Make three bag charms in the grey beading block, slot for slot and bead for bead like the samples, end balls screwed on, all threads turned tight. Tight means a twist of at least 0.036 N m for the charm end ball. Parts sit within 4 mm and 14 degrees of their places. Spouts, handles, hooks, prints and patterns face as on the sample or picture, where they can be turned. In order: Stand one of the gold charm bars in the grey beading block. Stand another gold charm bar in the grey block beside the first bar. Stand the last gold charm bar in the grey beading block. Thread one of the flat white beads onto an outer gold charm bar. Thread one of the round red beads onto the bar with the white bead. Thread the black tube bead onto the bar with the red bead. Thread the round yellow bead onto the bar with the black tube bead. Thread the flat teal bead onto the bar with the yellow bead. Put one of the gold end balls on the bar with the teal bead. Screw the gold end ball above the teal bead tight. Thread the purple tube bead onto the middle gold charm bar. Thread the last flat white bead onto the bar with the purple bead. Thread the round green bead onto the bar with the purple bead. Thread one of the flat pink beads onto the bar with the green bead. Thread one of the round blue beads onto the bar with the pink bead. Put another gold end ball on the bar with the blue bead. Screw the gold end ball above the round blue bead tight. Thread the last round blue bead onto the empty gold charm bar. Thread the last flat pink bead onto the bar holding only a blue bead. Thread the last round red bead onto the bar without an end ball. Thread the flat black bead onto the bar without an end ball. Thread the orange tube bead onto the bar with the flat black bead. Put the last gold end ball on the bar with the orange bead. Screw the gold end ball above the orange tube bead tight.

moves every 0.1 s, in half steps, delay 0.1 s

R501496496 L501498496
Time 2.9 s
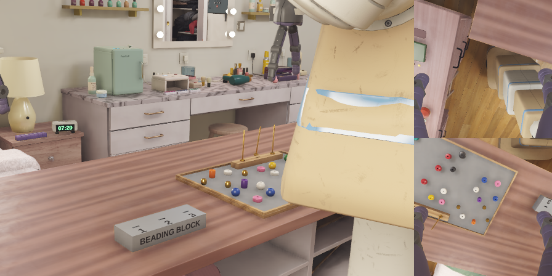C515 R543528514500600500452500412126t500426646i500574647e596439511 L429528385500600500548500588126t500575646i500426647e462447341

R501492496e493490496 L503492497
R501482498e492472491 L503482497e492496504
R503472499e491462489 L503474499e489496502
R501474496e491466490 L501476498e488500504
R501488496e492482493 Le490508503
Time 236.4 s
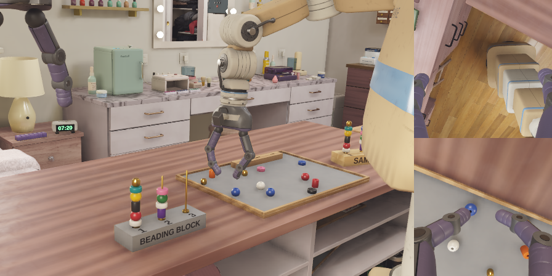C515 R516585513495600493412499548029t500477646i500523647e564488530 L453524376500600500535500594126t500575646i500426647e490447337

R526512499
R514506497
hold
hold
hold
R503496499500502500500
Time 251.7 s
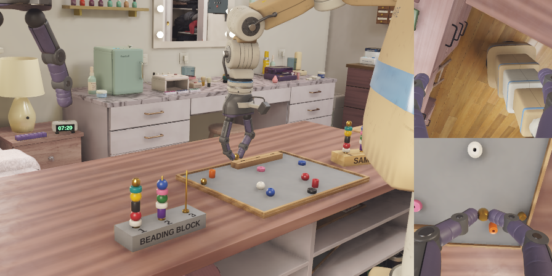C515 R518578531500600501436500423010t500487646i500513646e564478530 L453524376500600500535500594126t500575646i500426647e490447337

R452462404498428499500
R452466404500428500500
R452468404500428500500
R452470404500428500500
R450470403498428499500e440476423
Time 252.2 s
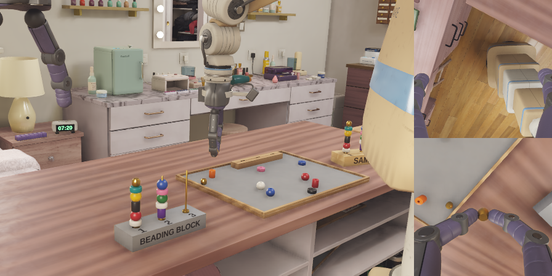C515 R506571508500600500491500400010t500487646i500513646e552473520 L453524376500600500535500594126t500575646i500426647e490447337

R450472403498430499500
R452472404500430500500
R453478407499432502500
R454480409499432502500
R459484419499444502500
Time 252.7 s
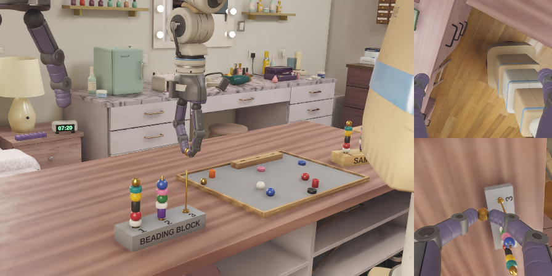C515 R492564482500600500553500416010t500487646i500513646e539468499 L453524376500600500535500594126t500575646i500426647e490447337

R464488428499460502500
R473496444500478500500
R481504459500492500500
R490508475
R498510489
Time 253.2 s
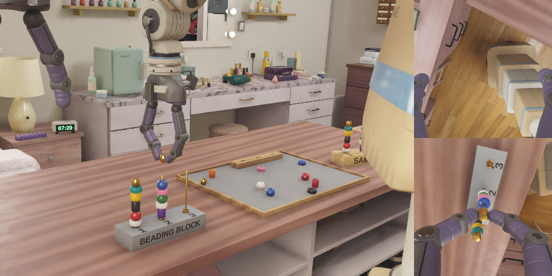C515 R482563464500600500578500437010t500487646i500513646e532471478 L453524376500600500535500594126t500575646i500426647e490447337

R503504499499500502500
hold
hold
hold
hold
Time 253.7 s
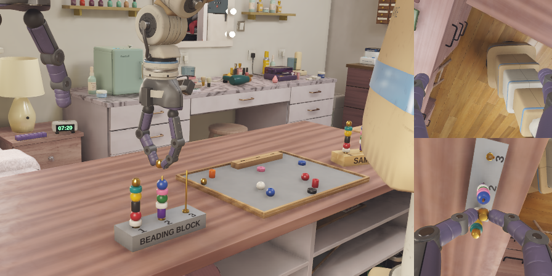C515 R482564463500600500578500437010t500487646i500513646e532471478 L453524376500600500535500594126t500575646i500426647e490447337

hold
R507498505
R508500507
hold
hold
hold
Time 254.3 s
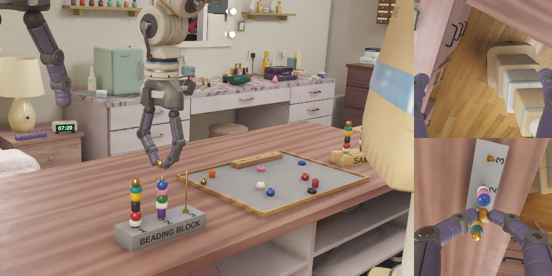C515 R482564464500600500578500437010t500487646i500513646e532471479 L453524376500600500535500594126t500575646i500426647e490447337

R508502503
R507506505
R507510505
R507510505
R508510503e498518495
R506506502e498522493
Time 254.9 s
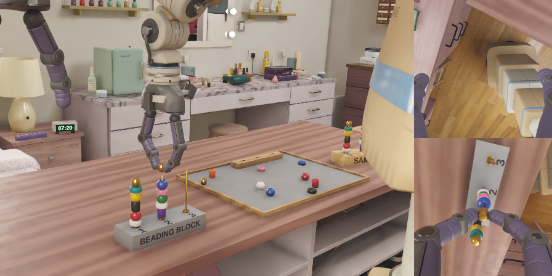C515 R482567464500600500578500437010t500487646i500513646e532473480 L453524376500600500535500594126t500575646i500426647e490447337

R504504501e497522497
R506504500500500500500
R504502499
R506504500
hold
